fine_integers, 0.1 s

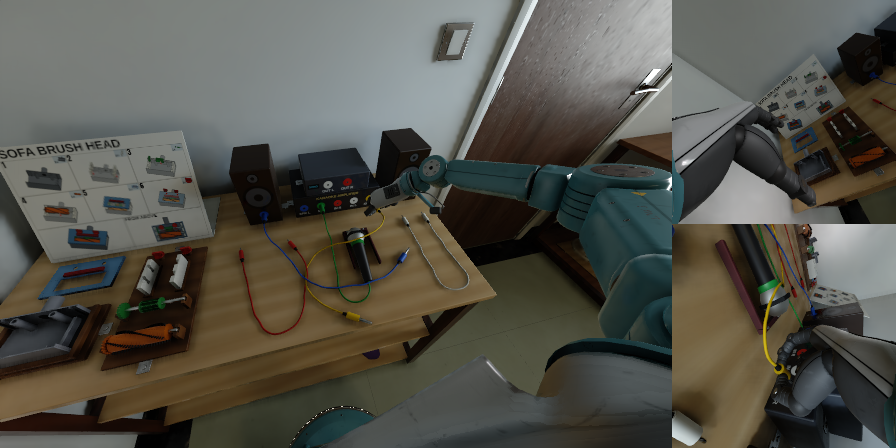R 594 -351 41, 50 -8 -86, 17 99 1, 0, tips 16 35 106, 26 56 109, 7 45 63. L 418 379 418, 0 0 -100, -100 0 0, 96, tips 15 12 123, 21 -106 124, 4 -106 125. Base. Head -23 47. Camera 162 -31 530, 63 -27 -73, -39 -92 0
59420,-35137,4127,2272,26014,-537,46,1596,3503,10581,2604,5635,10884,668,4463,6298,41817,37915,41819,-22194,22208,-30,9600,1515,1199,12309,2119,-10565,12424,411,-10618,12530,0,0,0,-4046,8209

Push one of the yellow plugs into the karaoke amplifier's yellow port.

59476,-35317,4034,2937,25871,-757,2,2078,4609,9980,2065,4408,10075,670,4441,6316,41818,37942,41809,-22194,22208,-30,9600,1515,1199,12309,2119,-10565,12424,411,-10618,12530,15,0,0,-4020,8203
